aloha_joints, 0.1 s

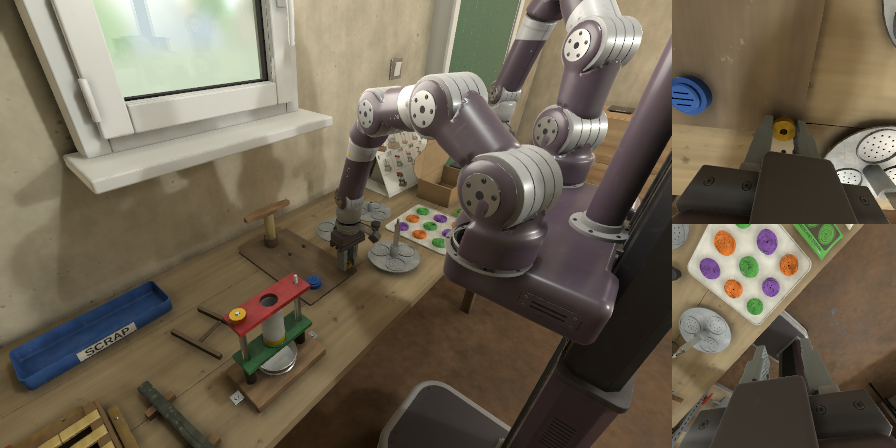R joints 37 1 30 131 0 19 1, 248 -328 272, -1 0 -100, -60 -80 0, 42. L joints -19 59 34 69 1 19 13, 452 56 36, 0 0 -100, -9 -100 0, 29. Torso joints 821. Base. Camera -40 661 666, 56 -63 -53, -74 -67 1
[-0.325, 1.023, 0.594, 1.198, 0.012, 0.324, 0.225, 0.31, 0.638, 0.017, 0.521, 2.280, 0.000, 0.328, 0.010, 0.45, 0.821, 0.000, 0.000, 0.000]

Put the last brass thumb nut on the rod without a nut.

[-0.304, 0.896, 0.612, 1.296, 0.011, 0.335, 0.397, 0.20, 0.638, 0.016, 0.521, 2.281, 0.000, 0.328, 0.010, 0.45, 0.822, 0.000, 0.000, 0.000]
